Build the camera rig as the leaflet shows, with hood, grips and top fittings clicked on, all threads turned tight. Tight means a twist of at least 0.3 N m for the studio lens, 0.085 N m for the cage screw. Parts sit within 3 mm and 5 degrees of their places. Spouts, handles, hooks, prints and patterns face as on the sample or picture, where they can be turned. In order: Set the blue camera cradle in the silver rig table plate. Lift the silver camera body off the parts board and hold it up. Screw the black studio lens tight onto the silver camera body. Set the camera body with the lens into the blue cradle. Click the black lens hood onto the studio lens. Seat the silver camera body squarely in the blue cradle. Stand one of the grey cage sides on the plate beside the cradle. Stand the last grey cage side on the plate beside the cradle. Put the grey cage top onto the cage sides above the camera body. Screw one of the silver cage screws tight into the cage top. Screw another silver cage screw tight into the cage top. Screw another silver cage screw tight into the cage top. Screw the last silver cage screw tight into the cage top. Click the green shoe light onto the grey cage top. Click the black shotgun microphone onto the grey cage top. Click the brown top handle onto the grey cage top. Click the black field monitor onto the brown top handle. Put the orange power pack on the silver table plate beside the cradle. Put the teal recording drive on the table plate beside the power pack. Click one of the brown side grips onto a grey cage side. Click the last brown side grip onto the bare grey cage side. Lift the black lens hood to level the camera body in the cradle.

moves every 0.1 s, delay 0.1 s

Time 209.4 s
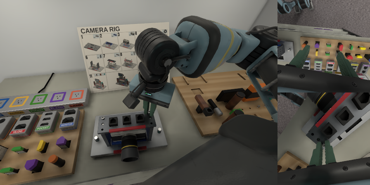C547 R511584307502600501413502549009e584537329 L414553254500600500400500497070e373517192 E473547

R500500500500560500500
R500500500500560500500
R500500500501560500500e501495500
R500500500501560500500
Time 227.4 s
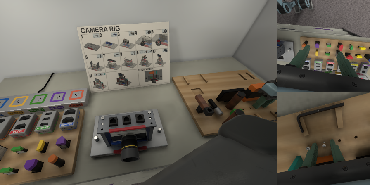C547 R642611333501600497401501484031e636508274 L414552254500600500400500497070e373516192 E473547

hold
hold
hold
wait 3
R500487500e494488499
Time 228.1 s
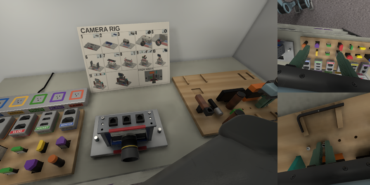C547 R642611333501600497401501484009e636508274 L414552254500600500400500497070e373516192 E473547

R498473499501499501500e488476497
R487462497502493505500e487470489
R475457495504487509500e493476476
R463456493507480514500
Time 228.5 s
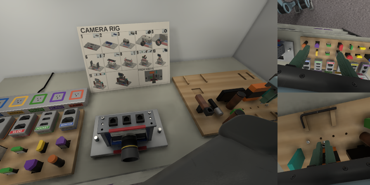C547 R638599332496600500403496478009e633500272 L414552254500600500400500497070e373516192 E473547

R454459491509476517500
R448461493510474517500
R444462496511472516500
R441468498512472515500e512517482
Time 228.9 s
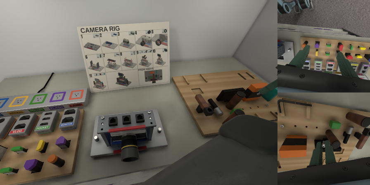C547 R618581329472596508419481444009e634496256 L414552254500600500400500497070e373516192 E473547

R437474501513472514500e514523492
R435481503513472512500e513524505
R434487504513472511500e511525516
R433493505514472510500e510527525
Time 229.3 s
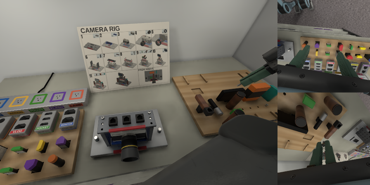C547 R591571330450586508454482413009e639504253 L414552254500600500400500497070e373516192 E473547

R434498505514473509500e507529534
R434500504514473508500e503532541
R435502503514473507500e499535546
R436500502514472506500e494542552
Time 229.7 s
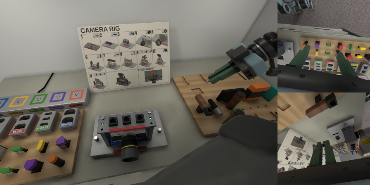C547 R562570332438578501495498400009e642517267 L414552254500600500400500497070e373516192 E473547

R439497501515472505500e488551555
R443494499515472504500
R448491496515471504500
R452489494515471504500
